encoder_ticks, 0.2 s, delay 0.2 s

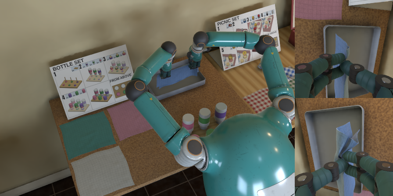R joints 133 53 -83 88 -88 85 67, 611 -89 192, 34 -2 -94, -94 5 -34, 0, tips 0 -3 141, 12 7 144, -12 7 144. L joints 139 52 -94 85 -81 77 58, 620 79 190, 33 -2 -94, 94 -6 34, 0, tips 0 3 141, 12 -6 144, -12 -6 144. Torso joints 374. Base. Camera -555 653 1405, 63 -26 -73, -43 -90 -6
3563,2656,1098,3047,1049,3020,2805,0,0,-3,141,12,7,144,-12,7,144,3634,2645,977,3015,1131,2924,2708,0,0,3,141,12,-6,144,-12,-6,144,374,0,0,2048

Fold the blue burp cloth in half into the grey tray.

3563,2656,1098,3047,1049,3020,2805,0,0,19,127,12,-12,135,-12,-12,134,3634,2646,977,3016,1131,2923,2708,0,0,-18,127,12,12,135,-12,14,134,374,4,-7,2048
